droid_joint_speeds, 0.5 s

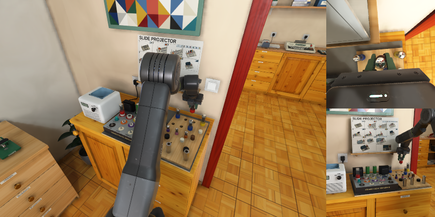R joints 38 51 61 -7 44 16, 569 -508 146, 27 -32 -91, -76 -65 0, 28. Torso joints 480. Base. Camera -87 -36 689, 75 -31 -58, -38 -92 0

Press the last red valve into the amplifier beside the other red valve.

[-0.32, -0.22, 0.13, -0.16, 0.14, 0.39, 1.00, 0.000, 0.000, 0.000, 0.000]
